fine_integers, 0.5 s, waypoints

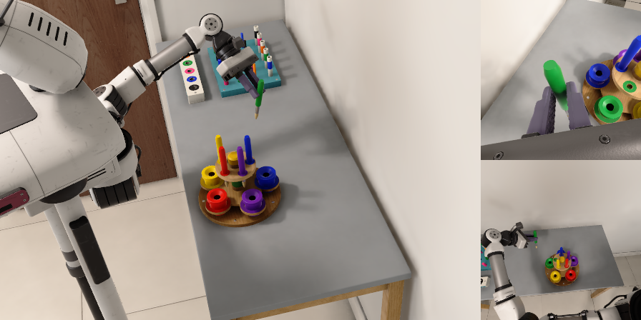R 747 177 244, 15 -74 -65, -97 -25 7, 16. Base. Camera -19 -1097 1334, 35 66 -67, 83 -54 -10
74681,17698,24375,19486,-14659,8310,1558,0,0,0

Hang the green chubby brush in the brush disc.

64114,12380,24200,15068,-15920,7804,854,-2,-8,-1
